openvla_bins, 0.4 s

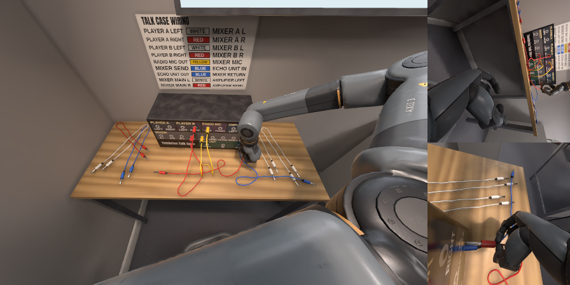R 141 53 665, -34 26 90, 73 68 8, 0, tips 16 33 107, 24 48 109, 6 45 66, -13 42 58. L -150 497 504, 86 -49 14, 33 34 -88, 12, tips 17 -26 108, 26 -66 109, 6 -44 75, -13 -40 66. Base. Head -16 52. Camera 1439, 0 -61 -79

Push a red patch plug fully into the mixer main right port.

127 126 129 128 128 128 0 128 131 127 127 126 126 128 128 127 128 129 127 128 128 128 128 128 128 33 128 128 128 128 128 128 128 128 128 128 128 128 128 128 128 128 128
